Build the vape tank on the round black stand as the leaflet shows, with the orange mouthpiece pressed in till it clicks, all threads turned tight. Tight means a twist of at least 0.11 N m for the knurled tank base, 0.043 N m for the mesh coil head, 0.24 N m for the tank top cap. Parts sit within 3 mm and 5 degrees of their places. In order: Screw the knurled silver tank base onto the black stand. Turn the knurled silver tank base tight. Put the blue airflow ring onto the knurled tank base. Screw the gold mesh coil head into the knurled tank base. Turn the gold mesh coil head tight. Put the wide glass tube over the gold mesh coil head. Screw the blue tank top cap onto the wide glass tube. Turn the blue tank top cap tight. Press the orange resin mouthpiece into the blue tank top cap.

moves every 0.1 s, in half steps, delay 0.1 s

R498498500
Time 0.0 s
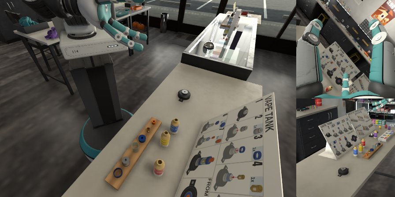C543 R497517348599507491490519402158t500410647i585472647m553573647r447573647l415472647e416450431

R496502499494500503500t500504500i496501500m498497500r502497500l504501500
R493508497487498508500t500507500i493502500m496494500r504494500l507502500
R491514493478496516500t500510500i491503500m494492500r506492500l509503500
R488520488469494522500t500510500i490503500m494491500r506492500l510503500
R483528483458490530500t500509500i490503500m494491500r506491500l510503500
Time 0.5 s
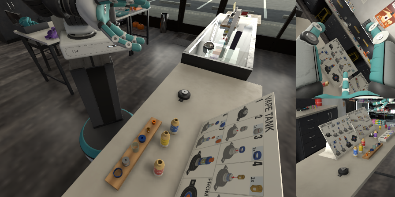C543 R496520346599515492491506401146t500419647i577475647m548566647r452566647l423475647e416450431

R480538479448486538500t500506500i490504500m494491500r506491500l510504500
R480542477442480543500t500505500i490504500m493491500r506491500l510504500
R482546477441476545500t500505500i490504500m493491500r507491500l510504500
R481548475441472543500t500507500i490503500m493491500r507491500l510503500
R479546475441468543500t500508500i489503500m493491500r507491500l511503500
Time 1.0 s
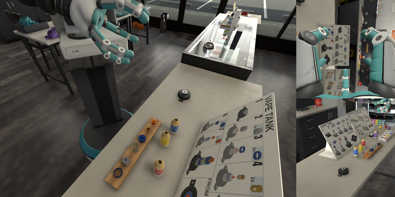C543 R491533340589545493516456411118t500429647i562480647m538552647r462553647l438480647e417450429

R479546475442464543500t500508500i489503500m493491500r507491500l511503500
R482548477444462542500t500508500i489503500m493491500r507491500l511503500
R482550477448460542500t500509500i489504500m493491500r507491500l511504500
R481550475450458541500t500509500i489504500m493490500r507490500l511504500
R483552474450454541500t500509500i489504500m493490500r507490500l511504500
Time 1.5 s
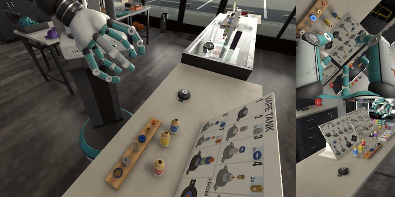C543 R486547333568572491563435457087t500442647i547485647m528539647r471540647l453485647e418451425

R483552474452452541500t500509500i488504500m493490500r507490500l512504500
R484554476456448540500t500510500i488504500m493490500r507490500l512504500
R484556476458446538500t500511500i488504500m493490500r507490500l512504500
R483558474460444537500t500512499i488504499m493490499r507490499l512504499
R483560474462444539500t500512499i494502499m496495499r504495499l506502499
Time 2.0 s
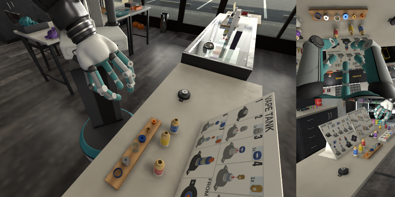C543 R482563326545588484589459520054t500457647i530490647m518525647r482525647l470490647e423453417

R483562474466442538500t500511500i495502500m497496500r503496500l505502500
R485566474468440538500t500511500m499498500
R487570472470438536500t500501500i498501499m499498499r501498499l502501499
R489574471472436535500t500504498i491502496m495493496r505493496l509502496
R489574471475440533500t500502500i499500500m499500500r500499500l501500500
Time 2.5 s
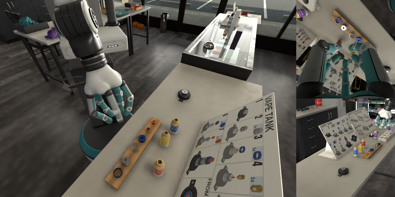C543 R478582317524594475567502574036t500470647i523493646m514519646r486520646l477493646e429458406

R493572473481446530500t500504500m501501501
R496564478486456523500t500503501r498503502
R499552484491468516500t500502499i498501499m499498499r502498499l502501499
R498536488494478511500t500507497i490503495m494491495r507491495l510503495
R499524494497488507500t500501500i501500500m500501500r500501500l499500500
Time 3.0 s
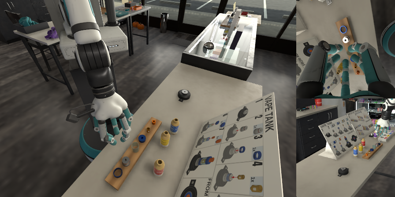C543 R477599311515594471527525593031t500475646i521493646m513518646r487518646l479493646e436466394

R499512496
R498504498r496506503
Rt500499501
Rm501501501
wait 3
R496496503
R494496503500498500500
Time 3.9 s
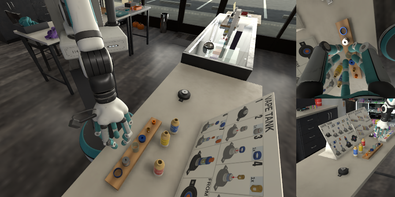C543 R477602310514594470524526594033t500476647i523493646m514520647r486520647l477493646e438468391

hold
hold
R498498500
R501502496
R505510491502502502500
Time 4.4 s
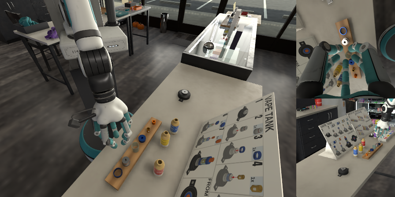C543 R477602310514594470523526594033t500476647i523493646m514520647r486520647l477493646e437468392

R511522484511504504500
R516530477519504507500
R518542475528504511500
R516550475533506515500
R511554482529506513500
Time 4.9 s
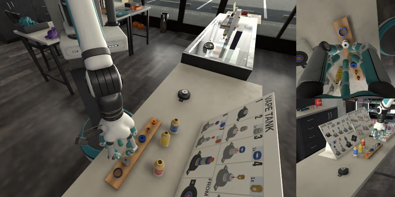C543 R481611305506599487525511596033t500476647i523493646m514520647r486520647l477493646e442478382

R505554491520504511500
R500546498511502504500
R498538500
R498524500
R498516500
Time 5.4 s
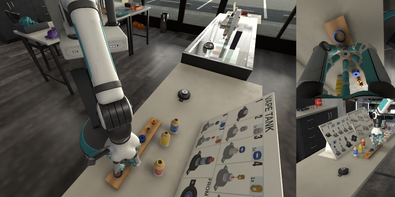C543 R482624303500600500527500596033t500476647i523493646m514520647r486520647l477493646e448493372

hold
hold
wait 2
Rt500504500i497501500m498497500r502497500l503501500
Rt500505500i496501500m497496500r503496500l504501500
Rt500505500i495501500m497496500r503495500l504501500
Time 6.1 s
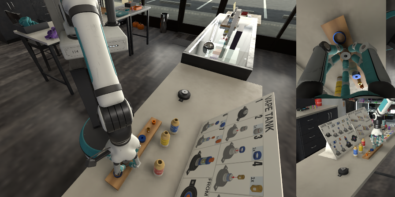C543 R482625303500600500527500596032t500476647i523493646m514520647r486520647l477493646e448495371

Rt500505500i495501500m497495500r503495500l505501500
Rt500505500i495501500m497495500r503495500l505501500
Rt500500499i499500500m500499500r501498500l502501500
Rt500505497i493502496m495493495r505493495l507503496
Rt500511493i486505491m490487490r509487490l514505491
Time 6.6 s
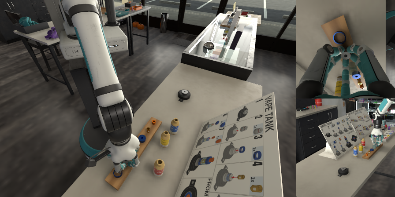C543 R482625303500600500527500596022t500481647i518494647m512516648r489515648l482494647e448495371

Rt500515492i480507488m487483487r512483487l519506488
Rr512485488
R496492503i482505489m488485489
R498482502t500513493r512485489
R498466502l517507489
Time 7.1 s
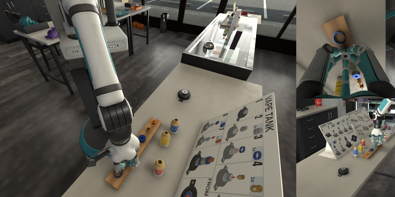C543 R482625303500600500527500596019t500483646i517495646m511514646r490514646l483494646e448494372

R501446506
R512436522496494499500
R533436549491484495500
R550452575486474492500
R558470587482468491500
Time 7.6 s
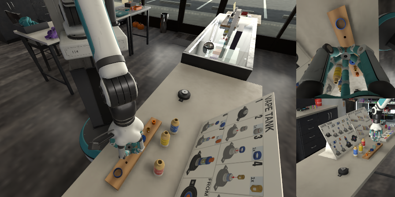C543 R487610310503600495519504598019t500483646i517495646m511514646r490514646l483494646e447483379

R561484591480464489500
R561492591480462489500
R561498591482462489500
R561500591482462489500
R561498591486462492500i481504489m487485489
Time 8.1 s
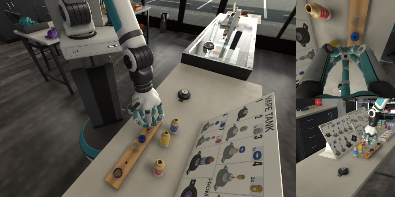C543 R505608334516597480487522597019t500483646i517495646m511514646r490514646l483494646e451471396

R561498591491462497500
R562498589496464501500
R563498591498464502500
R564498588501462506500
R564498588506462511500
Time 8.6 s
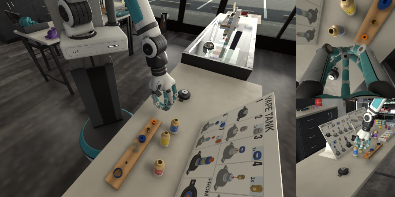C543 R523608358524595481454528584019t500483646i517495646m511514646r490514646l483494646e456468407

R564496588509462517500
R564496588509462519500
R564498588510462521500
R564500588510462523500
R561500583507466519500
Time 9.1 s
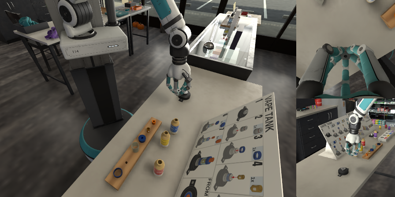C543 R541608383511599495424512563019t500483646i517495646m511514646r490514646l483494646e467472415

R554500576507474515500
R544502563506482511500
R533506549503490506500
R522510533500494502500
R509510519
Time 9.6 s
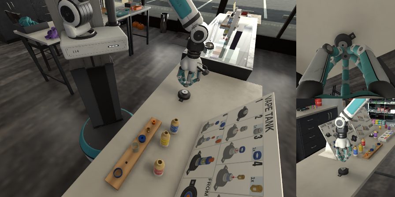C543 R553610400500600500412500548019t500483646i517495646m511514646r490514646l483494646e478480422

R503506508
hold
hold
Ri481503489m487486489r512486489
hold
R496502501
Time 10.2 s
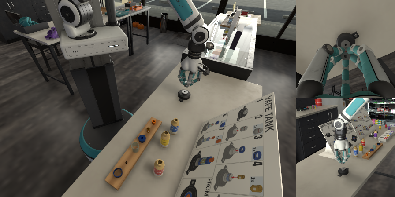C543 R554611402500600500412500547019t500483646i517495646m511514646r490514646l483494646e480481422

R496508501
R496518503
R498526502
R498528500
R496524501
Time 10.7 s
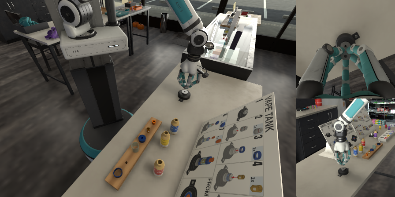C543 R554615402500600500412500548019t500483646i517494646m511514646r490514646l483494646e481484422

R496518501
R496510501
R498506500
R498504502
R498504502
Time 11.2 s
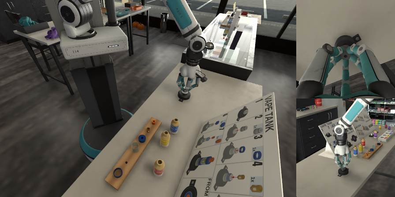C543 R554620402500600500412500548019t500483646i517494646m511514646r490514646l483494646e483486421

R496504501
R496502501500512500500
R496500503500536500500
R496500503500562500500
R496500501500586500500
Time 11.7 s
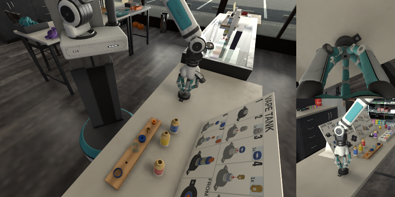C543 R554621402500600500418500558019t500482646i517494646m511514646r490514646l483494646e484487421

R496500501500600500500
R496500503500606500500
R496500503500608500500m486486489r511485489l518506489
R496500503500606500500
R496500503500606500500
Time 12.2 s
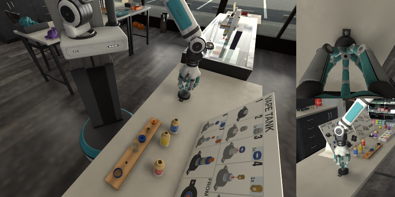C543 R554621402500600500494500600019t500482646i517494646m511514646r490514646l483494646e484487421

R496500503500606500500
R496500503500606500500
R496500503500606500500
R496500503500606500500
R496500503500606500500
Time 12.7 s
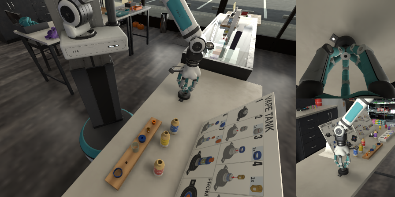C543 R554621402500600500580500560019t500482646i517494646m511514646r490514646l483494646e484487421

R496500503500608500500
R496500503500608500500
R496500503500606500500
R496500503500606498500
R496500503500606498500
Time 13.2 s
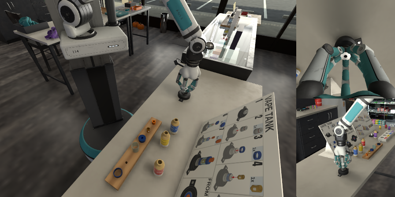C543 R554621402499600500594500466019t500483646i517494646m510514646r490514646l483494646e484487421

R498500502502606500500
R498500502502606500500
R498500502500606500500
R498500502500606500500
R498500502500606500500
